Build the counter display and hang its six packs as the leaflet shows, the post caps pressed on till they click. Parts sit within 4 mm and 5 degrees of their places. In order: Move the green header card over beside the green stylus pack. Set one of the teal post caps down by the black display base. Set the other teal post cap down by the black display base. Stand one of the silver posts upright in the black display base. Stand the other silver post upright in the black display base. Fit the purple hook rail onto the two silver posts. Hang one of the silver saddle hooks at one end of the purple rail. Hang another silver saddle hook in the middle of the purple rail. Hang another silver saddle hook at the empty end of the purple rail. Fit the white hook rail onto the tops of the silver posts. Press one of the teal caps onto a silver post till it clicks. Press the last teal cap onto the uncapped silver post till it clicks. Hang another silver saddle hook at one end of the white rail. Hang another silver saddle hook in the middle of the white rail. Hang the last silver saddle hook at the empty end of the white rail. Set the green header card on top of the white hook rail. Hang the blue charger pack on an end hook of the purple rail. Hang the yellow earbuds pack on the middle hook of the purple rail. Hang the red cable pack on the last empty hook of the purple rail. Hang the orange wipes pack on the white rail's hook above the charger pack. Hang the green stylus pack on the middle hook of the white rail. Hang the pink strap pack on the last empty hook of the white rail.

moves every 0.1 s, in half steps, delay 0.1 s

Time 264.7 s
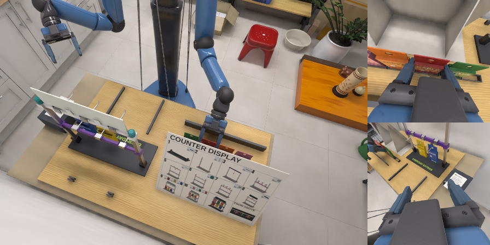C562 R385665411538556426411500454094e420675490 L537711334473562426406500534067e534673455

L500500500498500501497
hold
hold
hold
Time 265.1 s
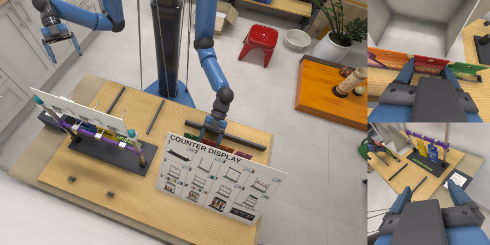C562 R385665412538556426411500454094e420675490 L537711334473561426406500534065e534673455

L501500502502500499497
hold
hold
hold
L500488500
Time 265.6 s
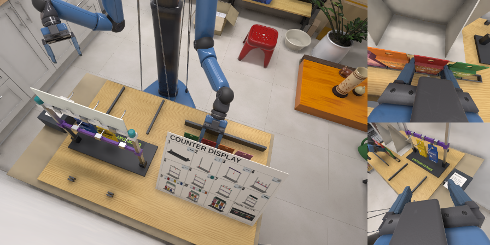C562 R385665412538556426411500454094e420675490 L537711334473562426406500534064e534673455

L500476500
L502466506
L504464518
L510466535
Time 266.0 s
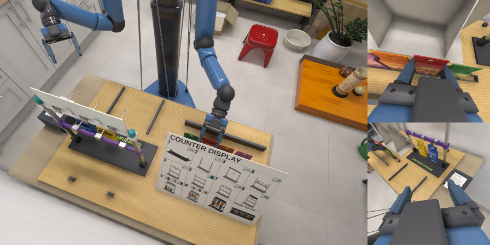C562 R385665411538556426411500454094e420675490 L537706334473562426406500534064e534674455

L508472548
L488478544
L462480536502498499500
L432480531
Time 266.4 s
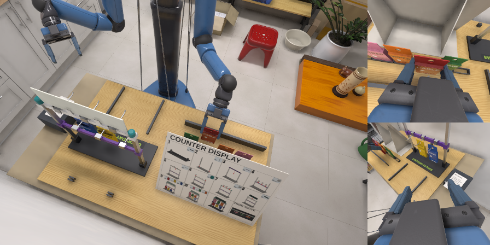C562 R385665412538556426411500454094e420675490 L537700343473562426406500534064e532675463

L413480529502498499500
L402480529502496499500
L403482526
L413486519
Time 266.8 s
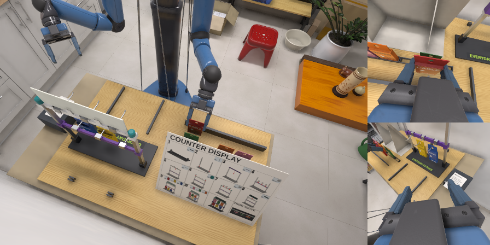C562 R385665411538556426411500454094e420675490 L520696350476563427405500531064e529675471

L427490510
L446492503501500502500
L457496498
L446498495
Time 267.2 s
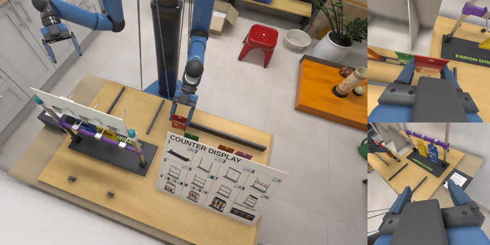C562 R385665412538556426411500454094e420675490 L504693353476563426405500531064e529675473

L426496493498502501500
L410494490498504501500
L401492489498504501500
L397492488496502501500
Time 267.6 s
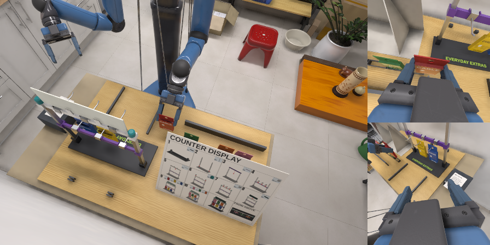C562 R385665412538556426411500454094e420675490 L488692352475563426405500532064e528675468

L398494486
L414496483498502501500
L434498480
L458502474
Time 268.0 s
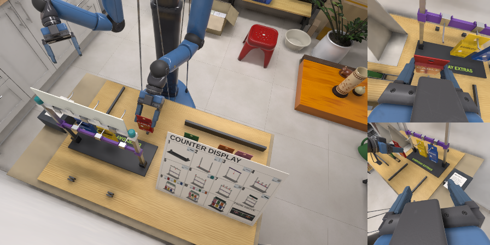C562 R385665411538556426411500454094e420675490 L466691349474561425406500533064e521674460

L475504468
L485506469
L491506473
hold
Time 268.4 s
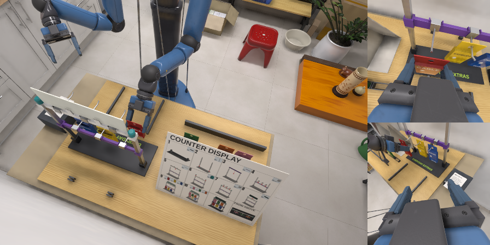C562 R385665412538556426411500454094e420675490 L459692342474561425406500533064e516672453

L499498496
hold
hold
hold
